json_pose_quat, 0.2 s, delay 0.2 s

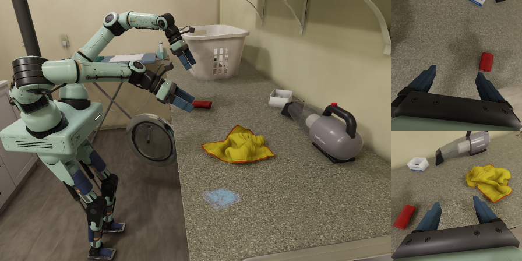R 599 -188 1023, 84 3 -55, 3 -100 0, 76. L 574 184 1080, 47 -8 -88, -15 -99 1, 94. Camera 684 -1042 1365, -7 88 -47, 100 6 -4
{"right": {"position": [0.599, -0.188, 1.023], "rotation": [0.009, -0.880, -0.012, -0.475], "gripper": 0.076}, "left": {"position": [0.574, 0.184, 1.080], "rotation": [0.024, 0.966, -0.070, 0.248], "gripper": 0.094}}

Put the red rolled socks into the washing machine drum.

{"right": {"position": [0.648, -0.290, 1.017], "rotation": [-0.007, -0.897, 0.015, -0.443], "gripper": 0.061}, "left": {"position": [0.592, 0.093, 1.044], "rotation": [0.041, 0.973, -0.022, 0.226]}}
